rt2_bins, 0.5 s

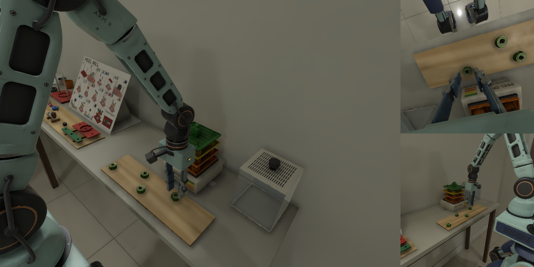R 411 -37 859, 0 0 -100, 1 100 0, 39. Base. Camera 43 -376 1401, 69 49 -54, 62 -78 8

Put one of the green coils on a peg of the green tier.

0 128 128 114 128 128 128 183 128 128 128
